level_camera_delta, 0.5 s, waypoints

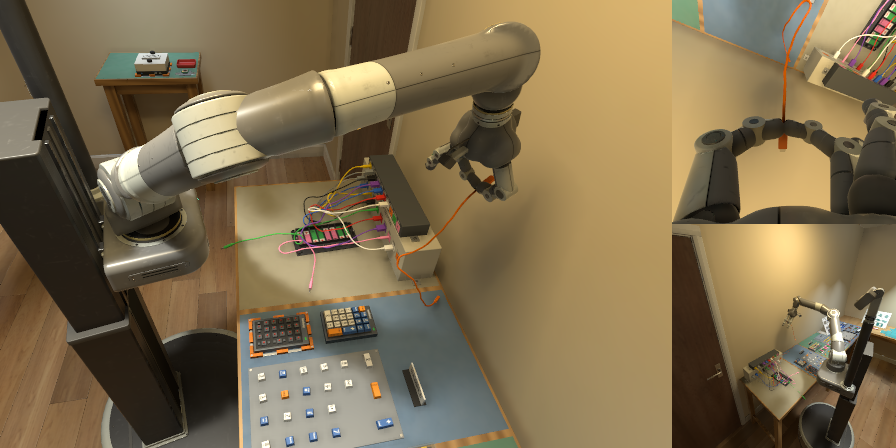R 309 453 613, 24 95 19, -51 -4 86, 0, tips 0 -11 158, 30 107 170, 0 9 160, -30 107 170. Base. Camera 1716, 4 68 73, 100 -7 0

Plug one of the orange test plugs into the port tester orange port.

R511379526503518491500t500515490i500497502m500476483r500497503 B500500500
